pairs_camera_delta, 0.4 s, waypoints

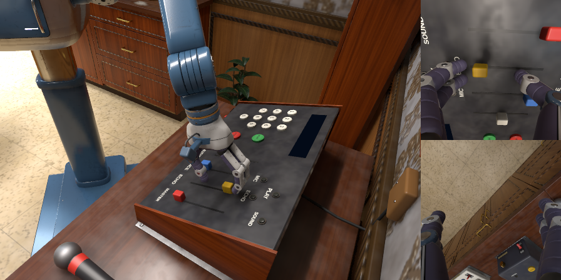R -608 83 361, -5 76 65, 97 -12 22, 126, tips 0 -75 146, 12 74 147, -12 74 147. L 21 83 590, 21 84 50, -83 -12 55, 66, tips 0 42 145, 12 -41 146, -12 -41 146. Camera 1444, 5 -76 -65

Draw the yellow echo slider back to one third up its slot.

R: position x=+0 y=+0 z=+0 | L: position x=-33 y=+0 z=+26 rotation rx=-0.3 ry=+0.1 rz=-0.1 grip=+1 thumb thumb_x=+0 thumb_y=+0 thumb_z=+0 index index_x=+0 index_y=-1 index_z=+0 middle middle_x=+0 middle_y=-1 middle_z=+0
